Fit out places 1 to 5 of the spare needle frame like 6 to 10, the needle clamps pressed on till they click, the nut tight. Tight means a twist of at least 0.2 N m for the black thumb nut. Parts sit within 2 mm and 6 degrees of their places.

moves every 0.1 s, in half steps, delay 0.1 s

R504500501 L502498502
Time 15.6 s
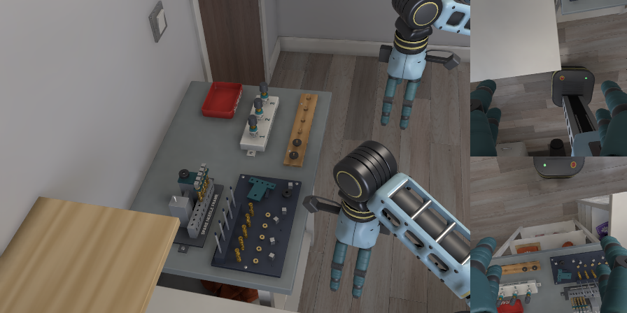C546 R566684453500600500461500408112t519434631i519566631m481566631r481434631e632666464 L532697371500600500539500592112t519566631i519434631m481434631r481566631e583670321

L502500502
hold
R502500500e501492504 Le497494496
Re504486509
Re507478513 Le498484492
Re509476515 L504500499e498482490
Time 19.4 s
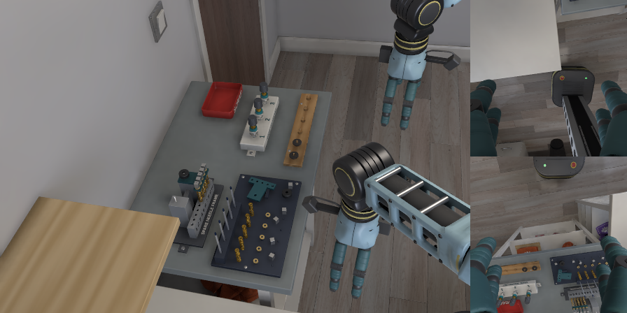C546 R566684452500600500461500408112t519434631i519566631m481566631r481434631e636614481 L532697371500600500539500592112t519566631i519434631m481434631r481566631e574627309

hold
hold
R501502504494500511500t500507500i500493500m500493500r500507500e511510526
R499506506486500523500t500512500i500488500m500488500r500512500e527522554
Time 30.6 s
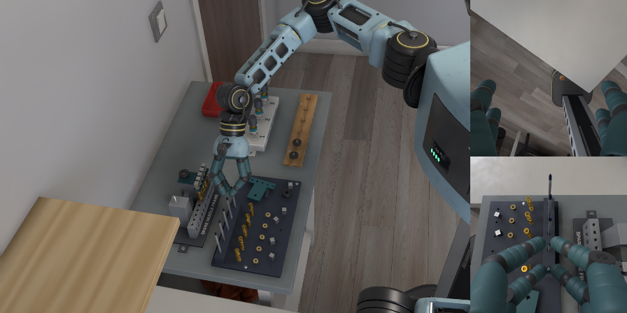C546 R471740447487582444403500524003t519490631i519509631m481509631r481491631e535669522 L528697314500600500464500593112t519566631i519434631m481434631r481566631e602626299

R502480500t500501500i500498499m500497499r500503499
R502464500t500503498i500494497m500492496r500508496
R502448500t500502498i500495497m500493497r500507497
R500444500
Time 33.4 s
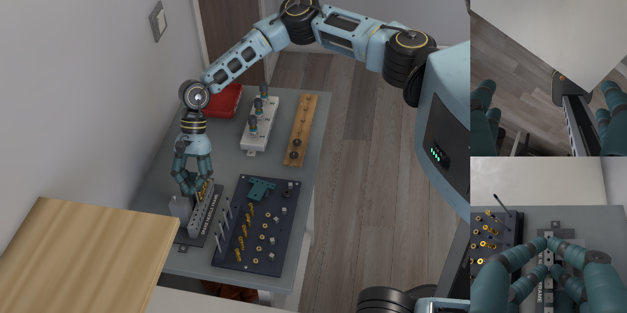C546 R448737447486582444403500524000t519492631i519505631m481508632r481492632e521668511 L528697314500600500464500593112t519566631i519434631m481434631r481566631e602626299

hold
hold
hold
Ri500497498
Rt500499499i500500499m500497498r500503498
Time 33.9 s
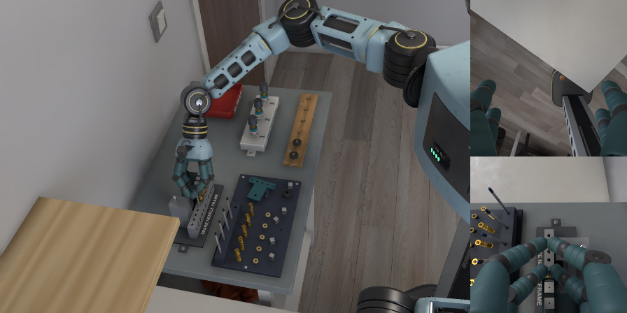C546 R448740447486582444403500524000t519492631i519505631m481508632r481492632e521669511 L528697314500600500464500593112t519566631i519434631m481434631r481566631e602626298

R502496500t500495500i500507500m500504499r500496499
R502492500t500492501i500511501m500508500r500492500
R502474500t500493501m500508500r500492500
R506454499
R525448491t500498500
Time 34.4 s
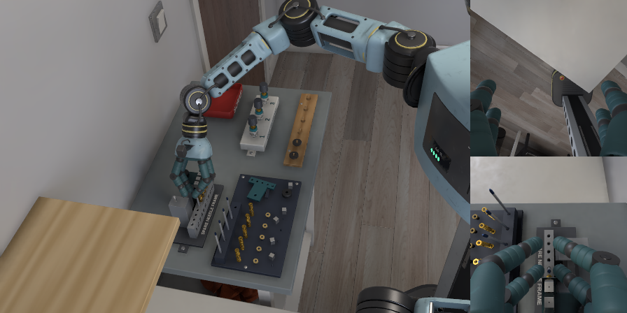C546 R448738447486582444403500524013t519485631i519514631m481514631r481486631e521669511 L528697314500600500464500593112t519566631i519434631m481434631r481566631e602626299

R549456482r500499500
R576476473
R593496465
R589518466
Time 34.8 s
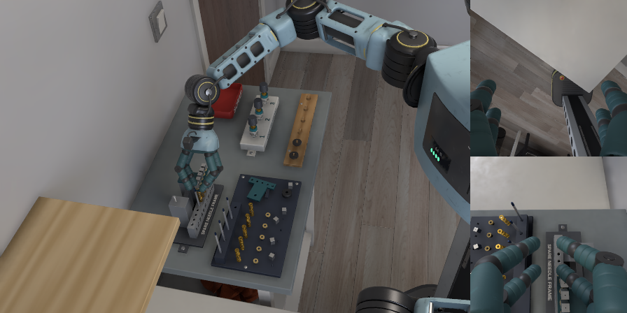C546 R455731445486582445403500524017t519483631i519517631m481517631r481483631e526667516 L528697314500600500464500593112t519566631i519434631m481434631r481566631e602626299

R572534472
R544544483
R521544492
R506530499
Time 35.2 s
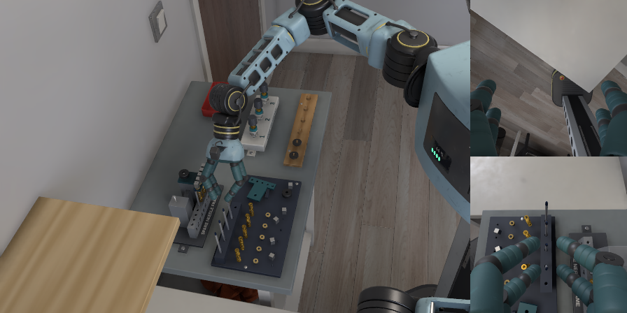C546 R468735440486582445403499524017t519483631i519517631m481517631r481483631e530668519 L528697314500600500464500593112t519566631i519434631m481434631r481566631e602626299

R502514502
hold
hold
hold
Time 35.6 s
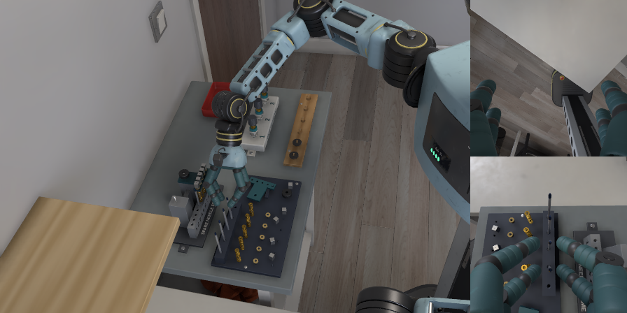C546 R469740440486582444403500524017t519483631i519517631m481517631r481483631e530669519 L528697314500600500464500593112t519566631i519434631m481434631r481566631e602626299

Rt500505500i500494500m500495500r500505500
hold
Rt500505500i500494500m500495500r500505500
Rt500505500i500494500m500495500r500505500
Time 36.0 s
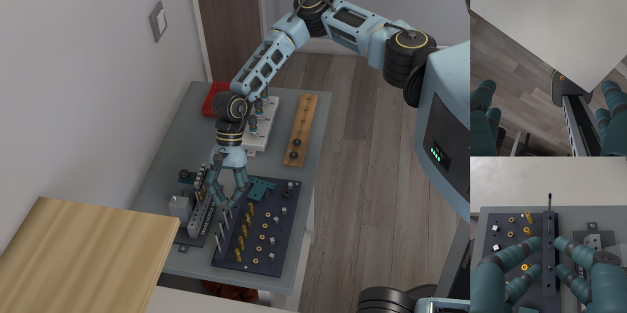C546 R469740440486582444403500524010t519487631i519513631m481514631r481486631e530669519 L528697314500600500464500593112t519566631i519434631m481434631r481566631e602626298

Rt500505500i500494500m500495500r500505500
Rt500505500i500494500m500495500r500505500
R502496500t500505500m500495500r500505500
R502480500t500502499i500496498m500497498r500503498
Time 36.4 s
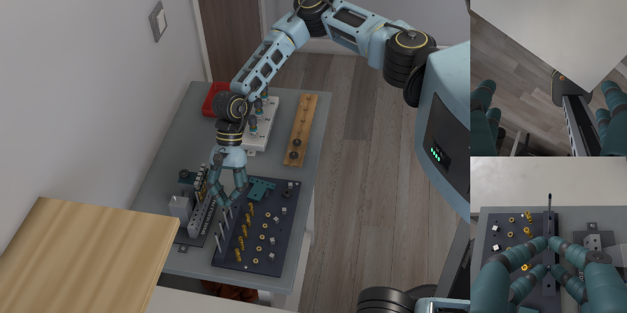C546 R469740440486582444403500524000t519492631i519507632m481509631r481491632e530669519 L528697314500600500464500593112t519566631i519434631m481434631r481566631e602626299

R502462500t500503498i500494497m500495497r500505497
R504448499
R500446500
R482448503
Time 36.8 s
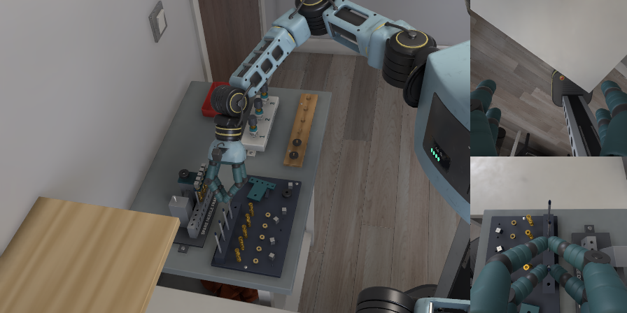C546 R469734440486582444403500524000t519493631i519506631m481509631r481492631e531668520 L528697314500600500464500593112t519566631i519434631m481434631r481566631e602626299

R457458509
R425478515e459486469 Le498500502
R406496521
R408504520
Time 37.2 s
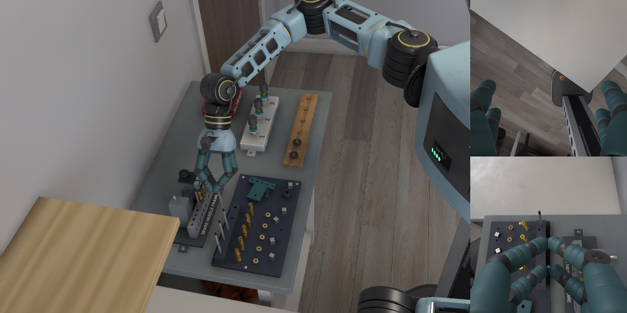C546 R462727441487582444403500524000t519493631i519506631m481508631r481492631e528667518 L528697314500600500464500593112t519566631i519434631m481434631r481566631e601626299

R430506516
R461504510t500502498i500496497
Rt500502498
R498500502t500502499i500496498
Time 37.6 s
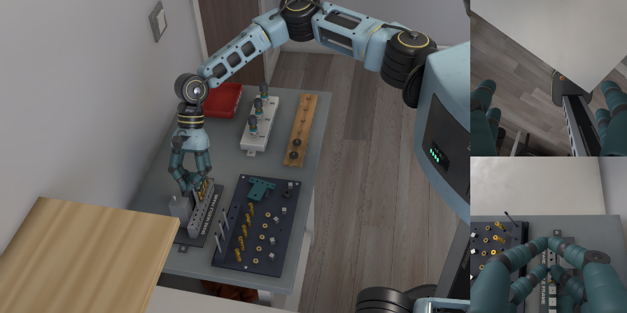C546 R448728444487582444403501524000t519493631i519506631m481508631r481492631e521666511 L528697314500600500464500593112t519566631i519434631m481434631r481566631e602626299

hold
hold
hold
R502498500t500502499
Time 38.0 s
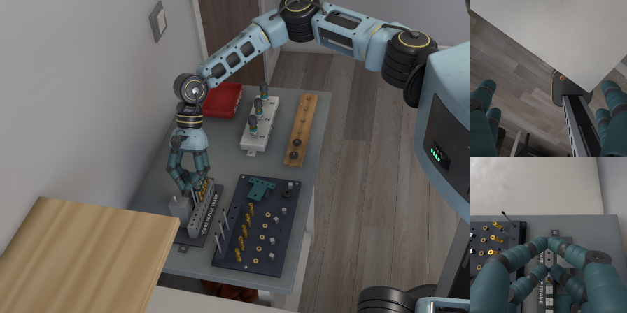C546 R447728444486582444403500524000t519493630i519506631m481508631r481492631e520666511 L528697314500600500464500593112t519566631i519434631m481434631r481566631e602626299

hold
hold
hold
R503504504
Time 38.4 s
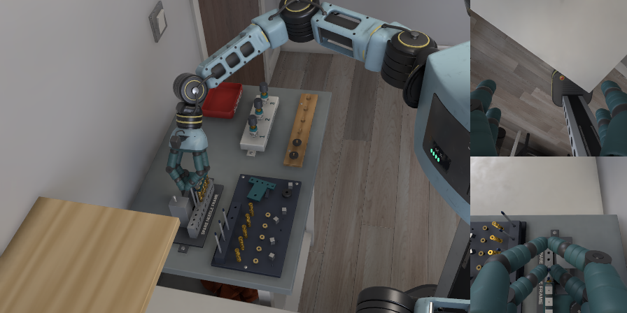C546 R447728444486582444403500524000t519493630i519506631m481508631r481492631e520666511 L528697314500600500464500593112t519566631i519434631m481434631r481566631e602626299

R503512505
R505522505
R504530501
R504536499
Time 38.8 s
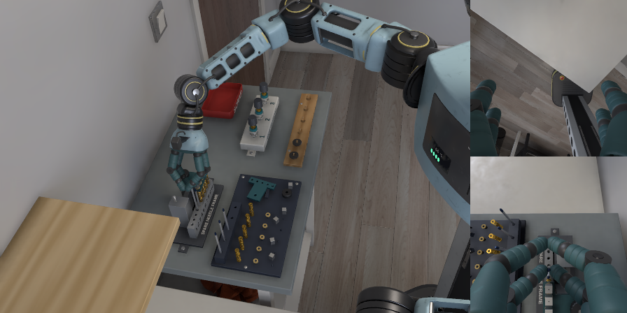C546 R447730445486582444403500524000t519493630i519506631m481508631r481492631e521666511 L528697314500600500464500593112t519566631i519434631m481434631r481566631e602626299

R502540498
R502536498
R504530497i500497498
R504516499
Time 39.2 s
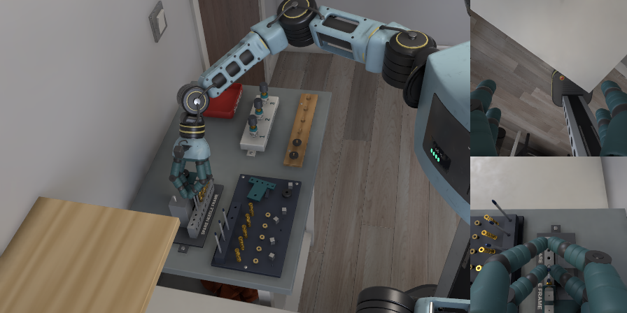C546 R447737444486582444403500524000t519493630i519506631m481508631r481492631e519669510 L528697314500600500464500593112t519566631i519434631m481434631r481566631e602626299

hold
hold
hold
Rt500500499i500498499m500497499r500504499
R500496500t500496500i500503500m500501499r500499499
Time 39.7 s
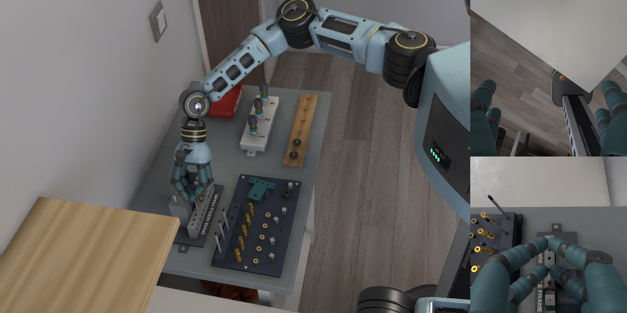C546 R448739444486582444403500524000t519493630i519506630m481508631r481492631e519669509 L528697314500600500464500593112t519566631i519434631m481434631r481566631e602626299

Rt500491501i500510501m500506500r500493500
R502492500t500491501i500511501m500508500r500492500
R504474499
R508454498
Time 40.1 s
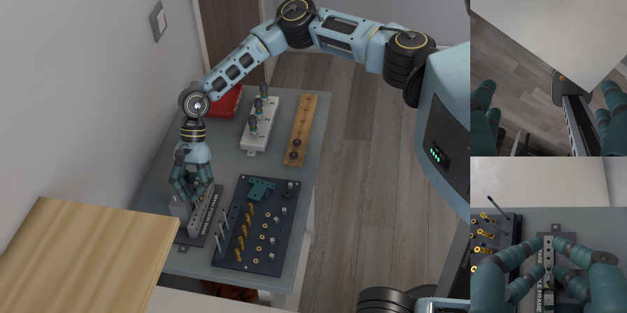C546 R447739444486582444403500524012t519485631i519513631m481513631r481487631e519669509 L528697314500600500464500593112t519566631i519434631m481434631r481566631e602626299

R524448487
R545456471
R570478452
R586496440
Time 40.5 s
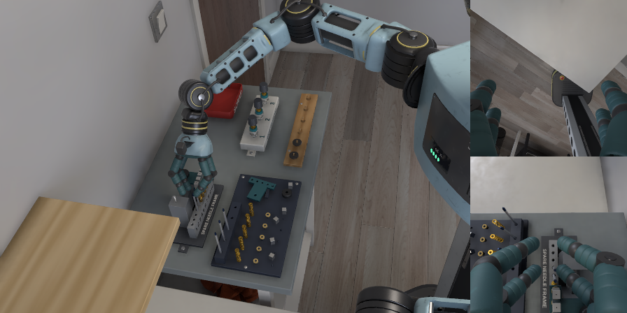C546 R451731442486582445403500524019t519483631i519517631m481517631r481483631e522667512 L528697314500600500464500593112t519566631i519434631m481434631r481566631e602626299

R583518443
R569534456t500501500e503500504
R542544473i500499500
R520542488
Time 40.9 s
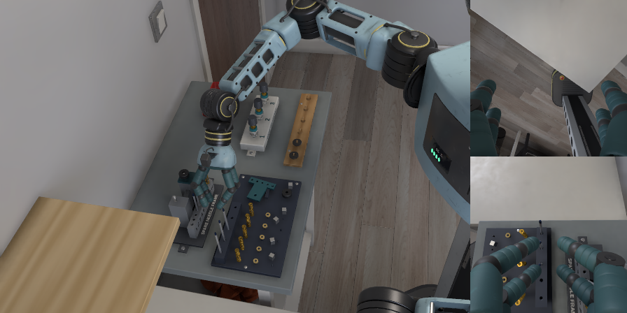C546 R464733433486582445403499524019t519483631i519517631m481517631r481483631e525667515 L528697314500600500464500593112t519566631i519434631m481434631r481566631e602626299

R507530496
hold
R502502502
hold
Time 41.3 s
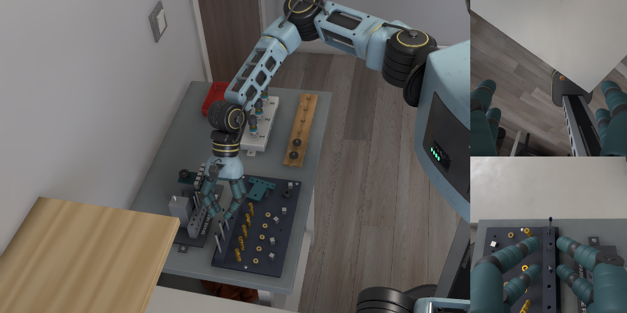C546 R467739431486582444403500524017t519484631i519517631m481517631r481483631e524668514 L528697314500600500464500593112t519566631i519434631m481434631r481566631e601625299

hold
Rt500505500i500495500m500495500r500505500
hold
Rt500505500i500495500r500505500
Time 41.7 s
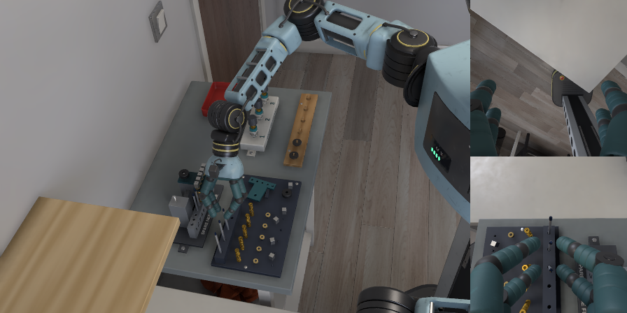C546 R467739431486582444403500524015t519485631i519516631m481516631r481484631e524668514 L528697314500600500464500593112t519566631i519434631m481434631r481566631e601625299

Rt500505500i500495500m500495500r500505500
Rt500505500i500495500m500495500r500505500
Rt500505500i500495500m500495500r500505500
R502496500t500505500i500495500m500495500r500505500
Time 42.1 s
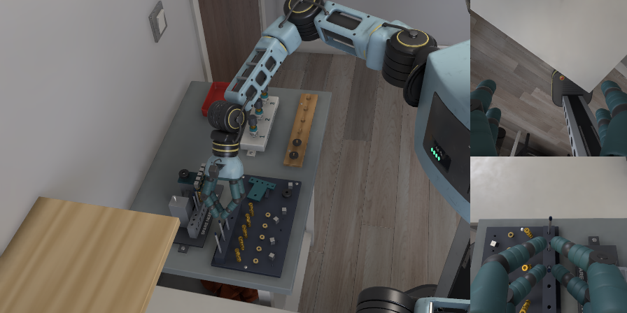C546 R467739431486582444403500524002t519491631i519509631m481510631r481490631e524668514 L528697314500600500464500593112t519566631i519434631m481434631r481566631e601625299

R502480500t500501499i500496498m500496498r500504498
R502462500t500504497i500492495m500491495r500509495
R502448500t500501498i500496497m500496497r500505497
R500444502m500496498r500504498
